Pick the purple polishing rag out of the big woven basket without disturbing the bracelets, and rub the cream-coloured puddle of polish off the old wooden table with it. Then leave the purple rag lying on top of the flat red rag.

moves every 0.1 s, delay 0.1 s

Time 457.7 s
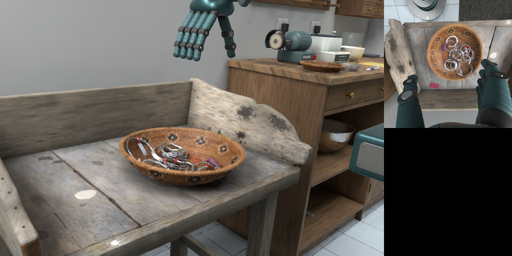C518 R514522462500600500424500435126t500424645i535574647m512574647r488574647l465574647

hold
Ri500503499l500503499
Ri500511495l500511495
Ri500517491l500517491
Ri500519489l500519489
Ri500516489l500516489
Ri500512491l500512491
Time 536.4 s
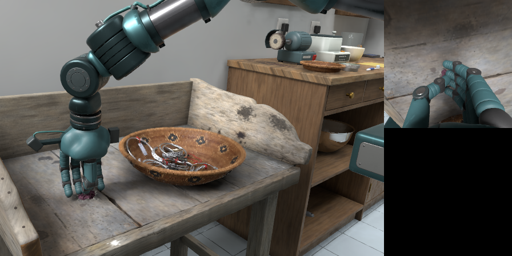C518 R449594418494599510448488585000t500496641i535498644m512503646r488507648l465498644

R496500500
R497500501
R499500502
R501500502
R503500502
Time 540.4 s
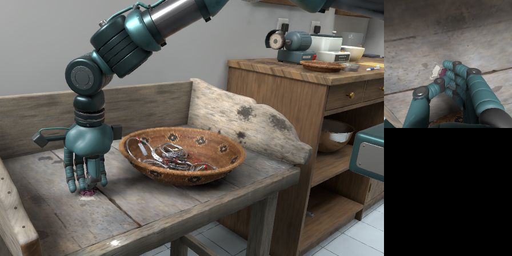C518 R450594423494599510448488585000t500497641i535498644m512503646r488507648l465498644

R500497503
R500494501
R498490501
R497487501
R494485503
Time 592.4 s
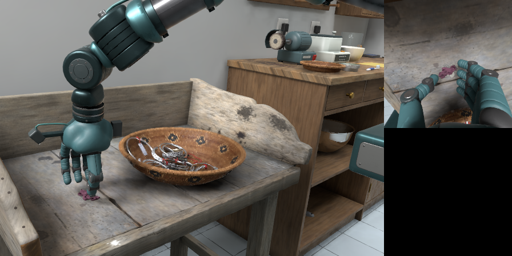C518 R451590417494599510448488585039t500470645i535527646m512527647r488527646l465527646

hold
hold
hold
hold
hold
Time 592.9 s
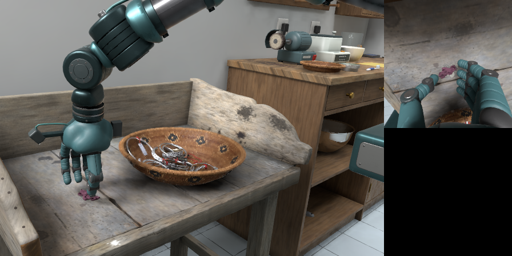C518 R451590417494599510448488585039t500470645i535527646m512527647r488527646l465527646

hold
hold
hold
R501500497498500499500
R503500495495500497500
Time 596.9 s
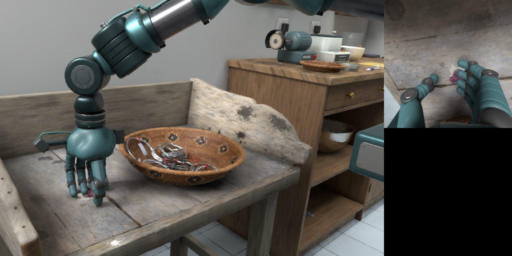C518 R455595416502600497448504585039t500470645i535527646m512527646r488527646l465527646

R503500502
R502500503
R501500503
R499500503
R499500503
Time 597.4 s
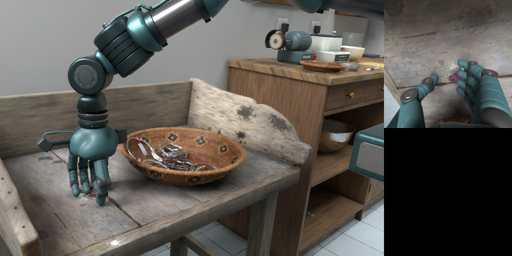C518 R456595417502600497448504585039t500470645i535527646m512527646r488527646l465527646

R498500503
R497500502
R497500500
R497500499
R497500498
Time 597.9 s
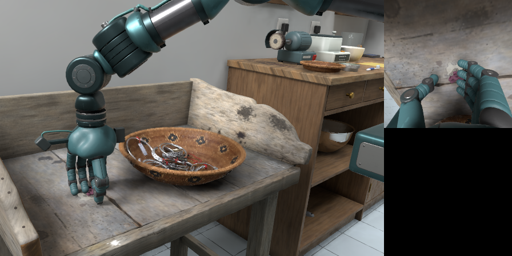C518 R454595418502600497448504585039t500470645i535527646m512527646r488527646l465527646

R498500498
R500500497
R501500498
R502500498
R502500500
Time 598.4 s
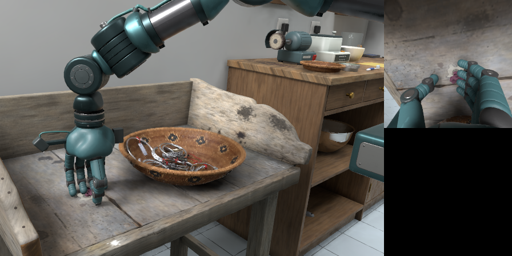C518 R454595417502600497448504585039t500470645i535527646m512527646r488527646l465527646

R500500501
R497500503
R493500504
R490500505
R489501506
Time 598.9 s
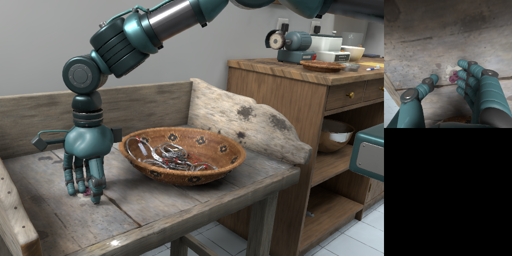C518 R452595418502600497448504585039t500470645i535527646m512527646r488527646l465527646

R489500506
R491500504
R494500503
R497498501
R499495501
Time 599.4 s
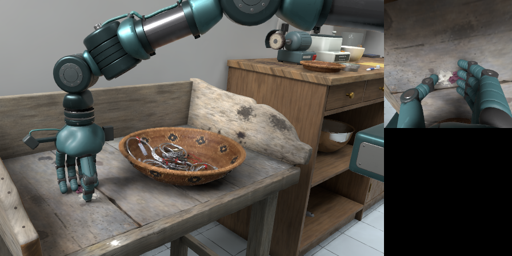C518 R448595420502600497448504585039t500470645i535527646m512527646r488527646l465527646

R499492500501500501500
R499490501502500502500
R498490503504500502500
R497492507505500503500
R494495509506500503500
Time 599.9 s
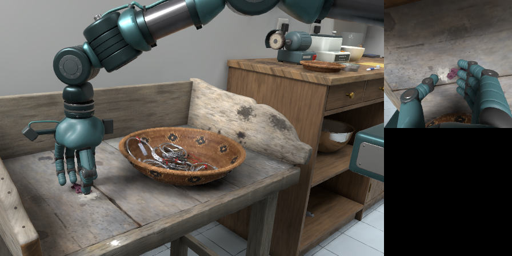C518 R447591421500600501448499585039t500470645i535527646m512527646r488527646l465527646

R494497510506500503500
R495500508506500503500
R497500507505500503500
hold
hold
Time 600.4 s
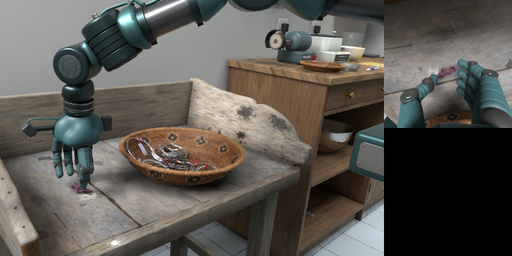C518 R444590425494599510448488585039t500470645i535527646m512527646r488527646l465527646

R500500500501500500500
hold
hold
R502501497497500499500
R504501493494500497500
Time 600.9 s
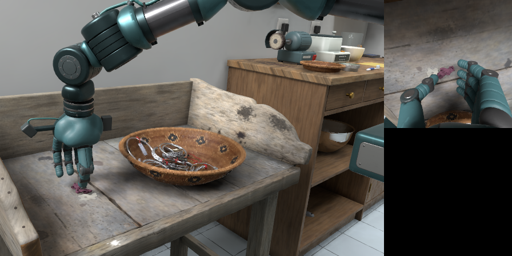C518 R445590425494599509448489585039t500470645i535527646m512527646r488527646l465527646

R505501491493500496500
R506503489493500496500
R505506490493500496500
R504508493494500497500
R502509497
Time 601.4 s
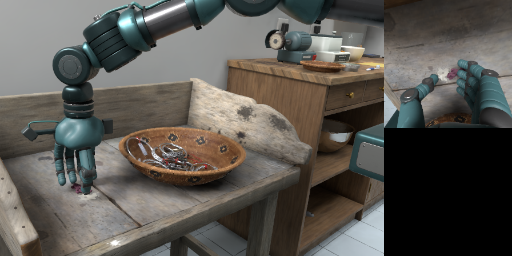C518 R448592420501600498448502585039t500470645i535527646m512527646r488527646l465527646

R501508499
R500508500
R500505500
R501502499
R502500497
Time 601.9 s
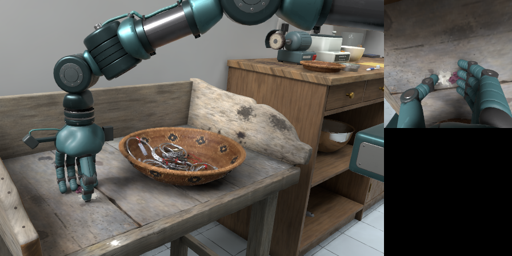C518 R448595420501600497448503585039t500470645i535527646m512527646r488527646l465527646

R505500494
R507500493
R507500492
R506500492
R506500491
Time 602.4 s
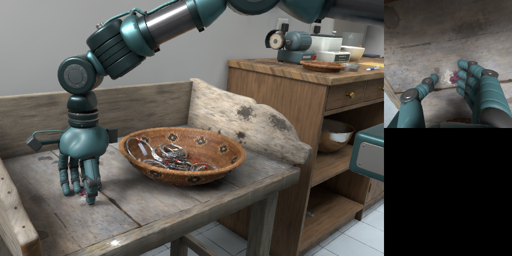C518 R451595416501600497448503585039t500470645i535527646m512527646r488527646l465527646

R507500492
R506500493
R505500495
R504500496
R502499497
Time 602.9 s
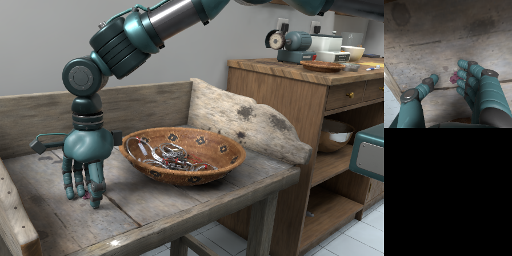C518 R454595413501600497448503585039t500470645i535527646m512527646r488527646l465527646

R501498498
R500495500
R500493501501500500500
R499491501502500501500t500499499i500502500m500502500r500502500l500502500
R498491503504500502500t500496499i500505500m500505500r500505500l500505500
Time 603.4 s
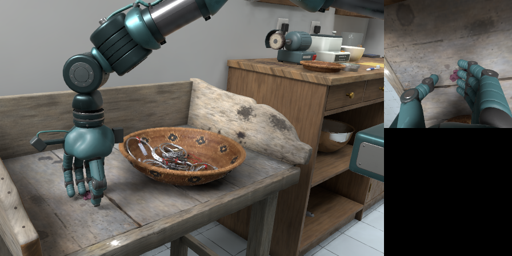C518 R454593413501600498448502585039t500470645i535527646m512527646r488527646l465527646

R496493506505500503500t500496500r500505500
R495496509506500503500
R494497511506500503500
R495500509505500502500
R496501506503500502500
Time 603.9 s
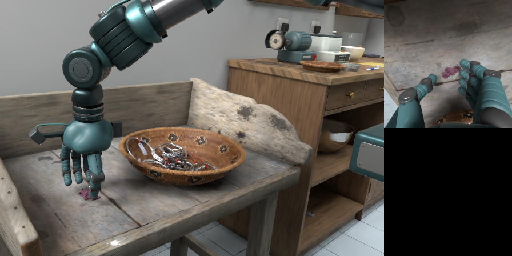C518 R452590417496600507448492585047t500467644i535532646m512532646r488532647l465532646

R498502503502500501500
hold
hold
hold
R500498502
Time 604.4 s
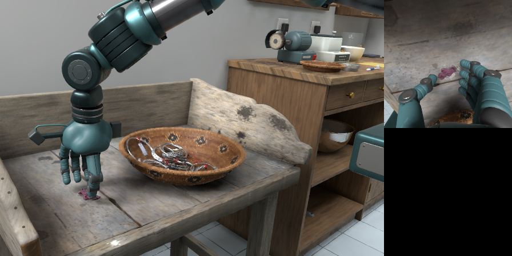C518 R451591418495599509448489585047t500466645i535532646m512532646r488532647l465532646

R498496504
R496496509
R494497512
R492499515
R492501513
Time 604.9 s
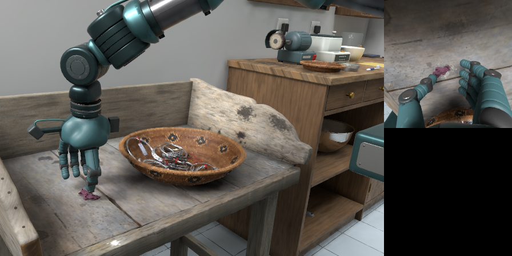C518 R448589423495599509448489585047t500466645i535532646m512532646r488532647l465532646

R495505510
R497508506
R499511503
R499510501
hold
